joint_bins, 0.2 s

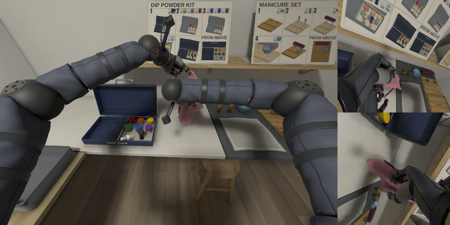R joints 105 23 -97 99 49 -96 15, 612 -143 194, 29 -80 -52, 83 48 -27, 30, tips 15 24 124, 24 69 125, 6 70 125, -10 40 66, -21 39 60. L joints 106 12 -84 69 85 -47 99, 665 -135 336, 2 -87 -49, -97 -14 20, 0, tips 8 -49 122, 17 -54 126, 6 -46 62, -10 -43 56, -22 -41 51. Torso joints 570. Base. Head -4 36. Camera 138 -5 497, 80 -6 -59, -7 -100 0

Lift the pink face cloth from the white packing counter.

125 133 125 128 123 133 126 81 128 128 128 128 128 128 128 128 128 128 128 128 128 128 128 128 128 128 128 128 128 128 0 128 128 128 128 128 128 128 128 128 128 128 128 128 128 128 128 128 128 128 128 128
